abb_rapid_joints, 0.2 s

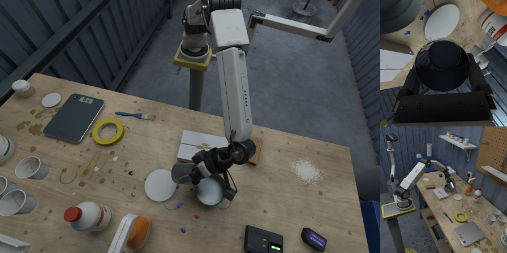R joints -26 50 74 -45 67 166, 663 127 126, 24 -61 -75, 82 -29 50, 63. Camera 808 158 663, -49 -11 -87, -26 96 2
MoveAbsJ [-25.6,50.5,74.1,-45.4,66.9,165.8], vmax, fine, tool0;
g_MoveTo 62.6;

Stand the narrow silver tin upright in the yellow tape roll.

MoveAbsJ [-20.4,44.9,80.6,-39.6,62.0,166.2], vmax, fine, tool0;
g_MoveTo 54.9;
